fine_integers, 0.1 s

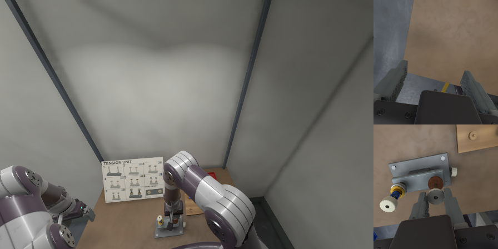R 328 -19 146, 0 0 -100, -12 -99 0, 29. L 380 429 237, 0 0 -100, 0 -100 0, 94. Base. Camera 29 -17 962, 81 -19 -56, -23 -97 0
32823,-1899,14593,31343,-1902,-34,2902,37995,42909,23731,31391,0,-39,9400,0,0,0

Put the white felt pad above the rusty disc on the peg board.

34357,-4257,16319,31329,-1918,-53,2304,37990,42904,23740,31394,0,-39,9400,-6,3,0
